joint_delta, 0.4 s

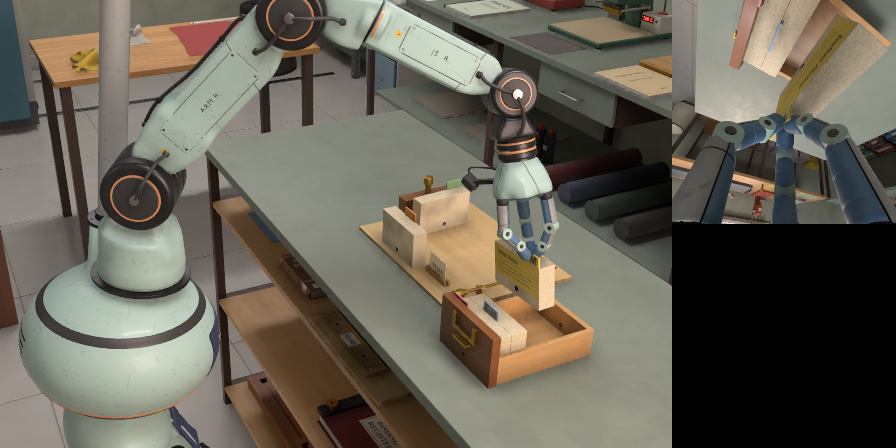R joints 15 28 81 -16 53 -19, 562 -215 209, 12 -29 -95, 97 23 5, 0, tips 0 -8 146, 5 5 146, -5 4 145. Torso joints 286. Base. Camera 0 -1343 898, 19 86 -47, 98 -21 0

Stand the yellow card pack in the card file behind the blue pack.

R488538504463494524532t500526482i471481472m529482473 B500500500
